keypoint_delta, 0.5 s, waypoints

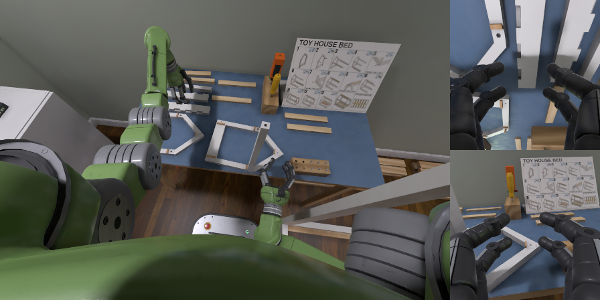R 197 618 240, 24 -1 97, 97 1 -24, 36, tips 18 -26 146, 18 26 146, -18 26 146, -18 -26 147. L -179 631 582, 20 98 -4, 15 1 99, 52, tips 18 34 146, 18 -34 146, -18 -34 146, -18 34 147. Base. Camera 736, 0 90 44, 100 0 0

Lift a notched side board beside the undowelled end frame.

R500500500496500501505500499t500500500i500500500m500500500r500500500 L523548500450505507453507516t500500500i500500500m500500500r500500500 B500500500
